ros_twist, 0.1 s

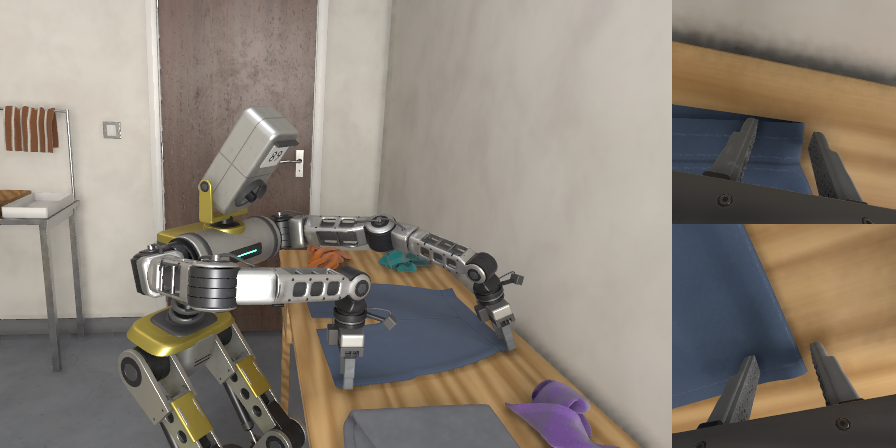R 451 -66 793, 0 0 -100, 61 -80 0, 50. L 691 319 795, 33 27 -91, 62 -78 0, 50. Base. Camera 914 -916 1363, -50 83 -24, 85 52 5

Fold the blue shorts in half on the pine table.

right_twist: {linear: {x: 0.000, y: 0.001, z: -0.017}, angular: {x: 0.00, y: 0.00, z: 0.00}}
right_gripper: {position: 0.050}
left_twist: {linear: {x: 0.005, y: 0.004, z: -0.015}, angular: {x: 0.00, y: 0.00, z: 0.00}}
left_gripper: {position: 0.050}
cmd_vel: {linear: {x: 0.000, y: 0.000}, angular: {z: 0.00}}
